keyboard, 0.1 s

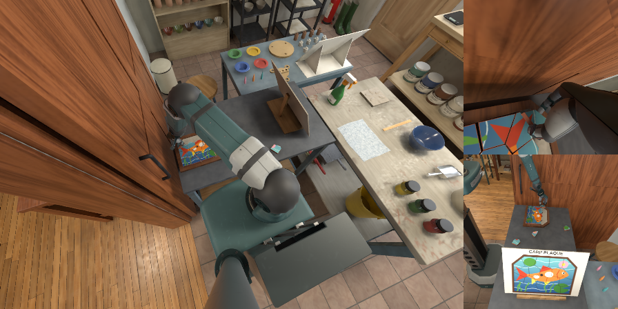R -306 931 521, 23 97 -1, -82 20 53, 14, tips 15 26 125, 15 67 125, 6 43 69. Base. Camera 986, 0 90 43, 100 0 0

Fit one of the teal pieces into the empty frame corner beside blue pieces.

> a1 w1 x14
